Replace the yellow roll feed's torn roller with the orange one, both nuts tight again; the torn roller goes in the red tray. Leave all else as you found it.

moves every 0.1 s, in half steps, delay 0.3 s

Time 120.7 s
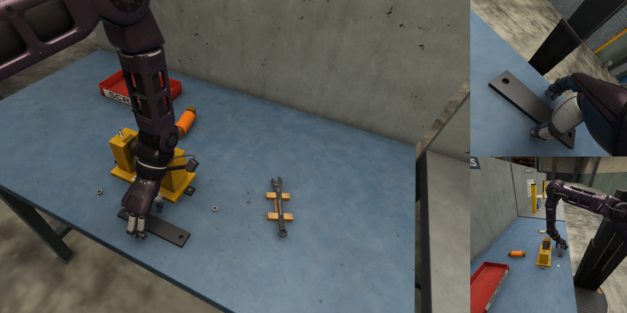C547 R461639329500600500460500408056t513505604i520574606m505574605r492534556l482533550e459529352

R474394574500502500500
R473418596
R479462615500504500500
R486502623
R490528609501504502500
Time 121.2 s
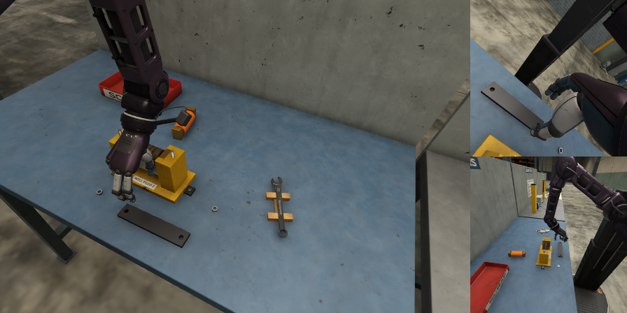C547 R457613337500600501459501409056t513505604i520574606m506574605r492534556l482533550e453506345

R491538581
R494544544
R497548516
R499546503
R499538498t500505500i500496500m500495500
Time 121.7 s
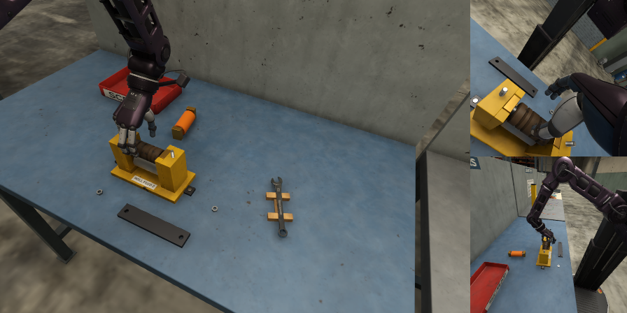C547 R454612363500600500457500410056t513505604i520574606m506574605r492534556l482533550e451513351

R497524499
R497510499t500505500i500496500m500495500
Rt500504500i500495500m500495500
Rt500504500m500495500
Rt500504500i500495500m500495500
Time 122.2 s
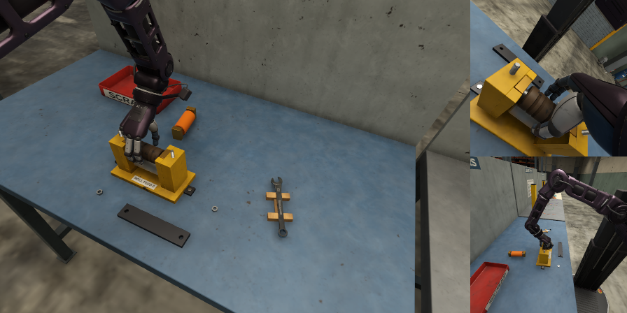C547 R454622365500600501457500410050t513508605i520571606m506571605r492534556l482533550e452521355

Rt500504500i500495500m500495500
Rt500504500i500494500m500495500
Rt500501500i500494500m499500500
Rt500507499i500496499m500497499r500500499
Rt501515497i499493498m500493498r500500498l500500498
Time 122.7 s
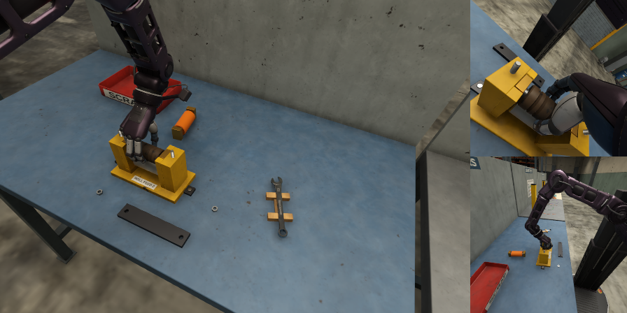C547 R454622365500600501457501410038t513513605i520564606m506564605r492534556l482533550e452522355

Rt501522495i499490498m500490497r500500497l501500498
Ri499490498
Rt501521495i499488498m499488497r500500498l501500498
Rr500500498
Rr500500498l500500498
hold
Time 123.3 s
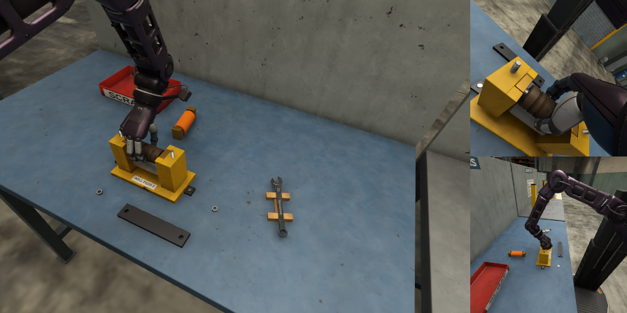C547 R454622365500600501457501410034t513516604i520563605m505563605r492534553l483533548e452522355

R497496499t502521495r500500498l500500498
R497482499
R497466499
R497452499r500501498l500501498
R497448499
R497446499
R499446498
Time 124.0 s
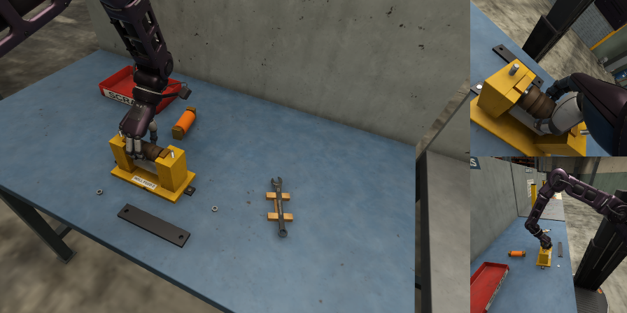C547 R454620365500600501457501410034t513515605i520562606m505562606r492533550l482533545e452519354

R499444498m500489496r499501499l500501500
R497444497
R497460497
hold
hold
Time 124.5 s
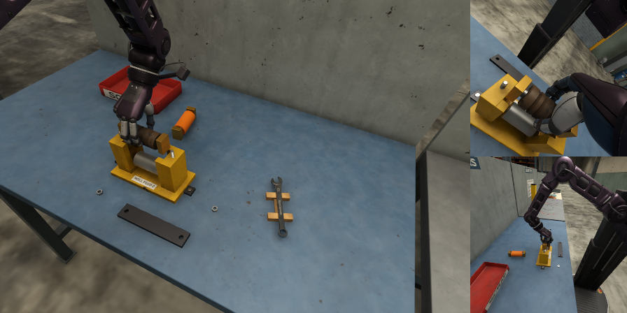C547 R454608365500600501457501410034t513515605i520562606m505562606r492534548l482534543e450510350

hold
R497496499
B501500500
B508501500
B520502500
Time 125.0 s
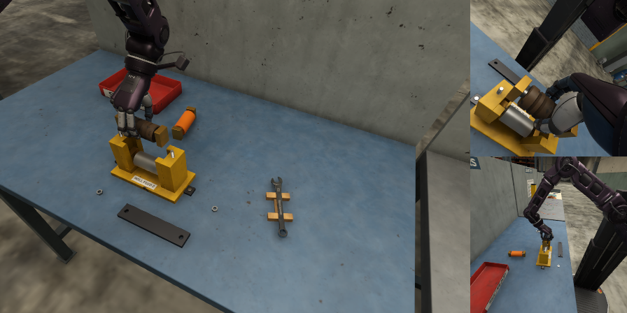C547 R454603365500600501457501410034t513515605i520562606m506562605r491535547l482535543e450507349

B534503500
B546504500
B556506499
B559506499
R499496496 B560506500
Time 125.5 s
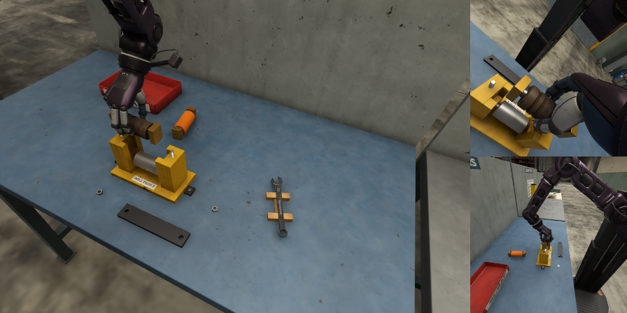C547 R448603368499600501457501410034t513515605i520562606m506562605r491535547l482535543e443507352

B557505500
B551505499
B540504499
B528503500
B513501500
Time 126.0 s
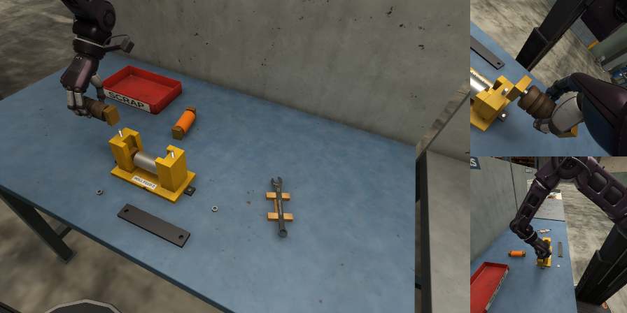C547 R419603383500600501457501410034t513515605i520562606m506562605r491535547l482535543e415507366

hold
hold
hold
hold
hold
